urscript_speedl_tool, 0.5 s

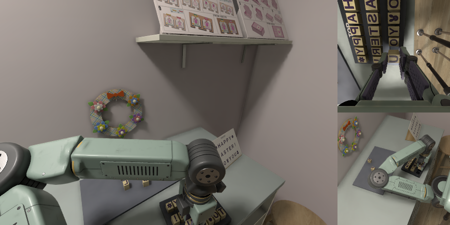R 63 454 239, -3 100 7, 41 8 -91, 23. Base. Camera 532, 0 41 91, 100 0 0

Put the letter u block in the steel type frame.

speedl(in_tool([0.002, 0.004, 0.034, 0.00, 0.00, 0.00]), a=5)
rq_move(255)
set_base([0.000, 0.000, 0.000])
